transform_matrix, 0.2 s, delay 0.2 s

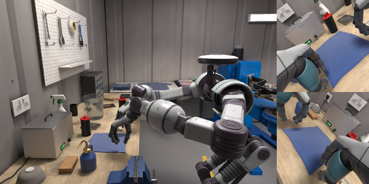R 734 77 954, 1 -1 -100, 88 48 0, 26, tips 22 35 154, 30 81 155, 6 82 154. L 733 315 956, 0 1 -100, -98 18 0, 26, tips 21 -35 153, 30 -81 154, 6 -82 154. Base. Camera 594 1293 1472, 4 -97 -23, -100 -4 -1
right matrix: -0.479 0.878 0.006 0.734 0.878 0.479 -0.011 0.077 -0.012 0.001 -1.000 0.954; gripper: 0.026; thumb: 0.022 0.035 0.154; index: 0.030 0.081 0.155; middle: 0.006 0.082 0.154
left matrix: -0.185 -0.983 -0.002 0.733 -0.983 0.184 0.006 0.315 -0.005 0.003 -1.000 0.956; gripper: 0.026; thumb: 0.021 -0.035 0.153; index: 0.030 -0.081 0.154; middle: 0.006 -0.082 0.154
base: 0.000 0.000 0.000

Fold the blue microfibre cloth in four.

right matrix: -0.484 0.875 0.006 0.735 0.875 0.484 -0.008 0.082 -0.010 0.001 -1.000 0.951; thumb: 0.022 0.036 0.153; index: 0.030 0.082 0.155; middle: 0.006 0.082 0.155
left matrix: -0.190 -0.982 0.001 0.733 -0.982 0.190 0.003 0.314 -0.004 0.000 -1.000 0.952
